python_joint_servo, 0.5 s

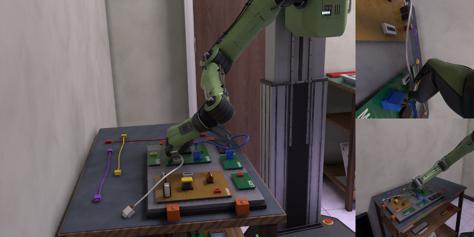R joints -4 47 74 -97 58, 237 -619 833, -66 -10 -74, 14 -99 0, 10, tips 15 29 124, 15 63 125, 7 45 63, -10 42 56. Torso joints 770. Base. Camera 1372 -864 1271, -94 22 -27, 24 97 -5
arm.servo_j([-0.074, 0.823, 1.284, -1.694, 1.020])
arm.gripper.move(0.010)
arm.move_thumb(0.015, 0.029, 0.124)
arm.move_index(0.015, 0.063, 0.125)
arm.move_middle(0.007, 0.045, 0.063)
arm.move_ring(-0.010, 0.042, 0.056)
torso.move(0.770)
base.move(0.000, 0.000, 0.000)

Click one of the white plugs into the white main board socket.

arm.servo_j([-0.072, 0.821, 1.278, -1.690, 1.019])
arm.gripper.move(0.000)
arm.move_thumb(0.017, 0.048, 0.119)
arm.move_index(0.018, 0.045, 0.119)
torso.move(0.827)
base.move(0.000, 0.000, -0.001)
